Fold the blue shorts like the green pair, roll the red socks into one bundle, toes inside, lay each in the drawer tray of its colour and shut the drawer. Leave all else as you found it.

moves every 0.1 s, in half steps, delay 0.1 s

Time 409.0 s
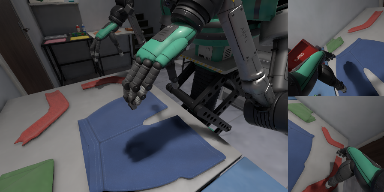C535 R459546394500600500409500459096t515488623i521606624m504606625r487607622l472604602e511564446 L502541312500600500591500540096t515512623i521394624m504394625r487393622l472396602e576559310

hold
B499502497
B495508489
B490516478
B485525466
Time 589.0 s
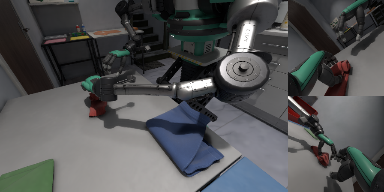C535 R459568398462582457446442439041t514519624i521574625m504574625r487575622l473577610e467507508 L443579372469586539554550432049t515484624i521420625m504420625r488421622l472419610e550540316

L506498494486500488500
L506498492489500491500t500508500
L508498491489500493500t500504501
L507498489492500494500t500501501
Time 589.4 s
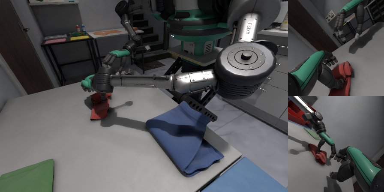C535 R459568398462582457446442439041t514519624i521574625m504574625r487575622l473577610e467507508 L445579370476592530558538428060t515494624i521419625m504420625r488419622l472418610e547533313

L509498489492500494500t500499501
L508496487492500494500t500498501
L509496489492502494500t500497500
L509494489494502494500t500495500
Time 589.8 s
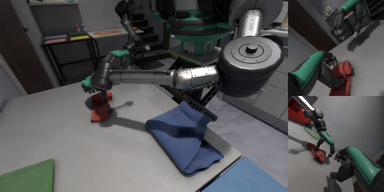C535 R459568398462582457446442439041t514519624i521574625m504574625r487575622l473577610e467507508 L447579367480595524559531426058t515492625i521419625m504420625r488419622l472418610e547530311

L509494489494500494500t500495500
L509494489492500494500t500496500
L506496494494500496500
L501498497
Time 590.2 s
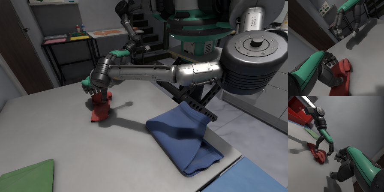C535 R459568398462582457446442439041t514519624i521574625m504574625r487575622l473577610e467507508 L448578365483597520560526424054t515488624i521419625m504420625r488419622l472418610e547528310

hold
hold
hold
L500494500
L502486499500504500500
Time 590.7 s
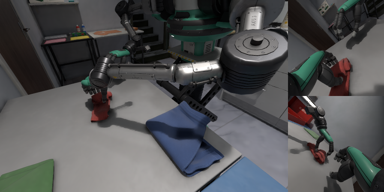C535 R458568398462582457446442439041t514519624i521574625m504574625r487575622l473577610e467507508 L448578365484597520560525424053t515487624i521419625m504420625r488419622l472418610e547527310

L501478496500506500500
L500476494500506500500
L501478489500508500500
L501482485500510500500
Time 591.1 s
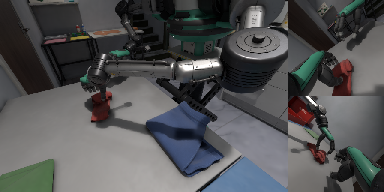C535 R458568398462582457446442439041t514519624i521574625m504574625r487575622l473577610e467507508 L449574364485597520557525422053t515487624i521419625m504420625r488419622l472418610e547526309

L503486478500512500500
L504488473500514500500
L504490467500514500500
L505492463500512500500e495490497
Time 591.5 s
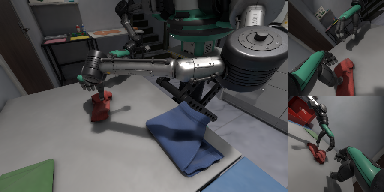C535 R459568398462582457446442439041t514519624i521574625m504574625r487575622l473577610e467507508 L449571360486597522550526417053t515487624i521419625m504420625r488419622l472418610e546525309

L506494460499512498500
L505494458499512498500
L507496462500514500500
L507498464500512500500
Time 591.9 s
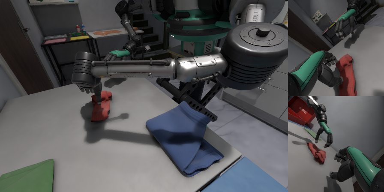C535 R459568398462582457446442439041t514519624i521574625m504574625r487575622l473577610e467507508 L450570353488597523544525414053t515487624i521419625m504420625r488419622l472418610e546524309

L508502466500512500500
L508506468502512499500
L508510468502512499500
L509512470502512499500
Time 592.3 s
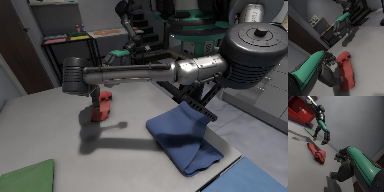C535 R459568398462582457446442439041t514519624i521574625m504574625r487575622l473577610e467507508 L452570345490596525535527410053t515487624i521419625m504420625r488419622l472418610e544524310

L510512472500510500500
L509512476500508500500
L506510481500506500500
L505506488500504500500
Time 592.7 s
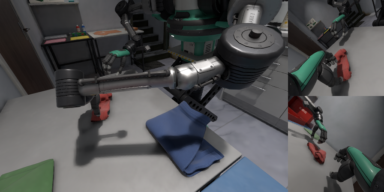C535 R458568398462582457446442439041t514519624i521574625m504574625r487575622l473577610e467507508 L454573340492596526529527408053t515487624i521419625m504420625r488419622l472418610e543525311

L503502495
hold
hold
L500504500497502499500t500497500i500503500m500503500r500503500l500501500
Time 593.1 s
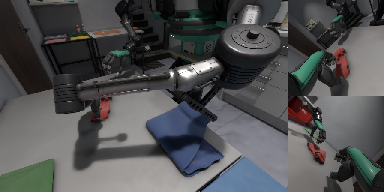C535 R459568398462582457446442439041t514519624i521574625m504574625r487575622l473577610e467507508 L454573338492596526528527408053t515487624i521419625m504420625r488419622l472418610e543525311

L502508499495504497500t500495500i500505500m500505500r500505500l500504500
L503512501493504498500t500495500i500505500m500505500r500505500
L503514501491506497500t500496500i500505500m500505500r500505500l500503500
L504516501489506497500t500499500i500501500m500501500r500503500l500504500
